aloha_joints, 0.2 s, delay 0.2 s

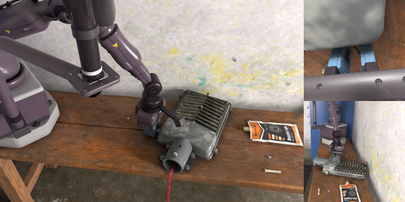R joints 57 60 16 93 -27 31 -142, 312 -308 18, 0 0 -100, -89 -46 0, 19. Camera -66 -794 695, 46 58 -67, 79 -61 0
[0.992, 1.042, 0.283, 1.622, -0.479, 0.547, -2.474, 0.20]

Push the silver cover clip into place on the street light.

[0.988, 1.037, 0.280, 1.635, -0.481, 0.538, -2.468, 0.20]
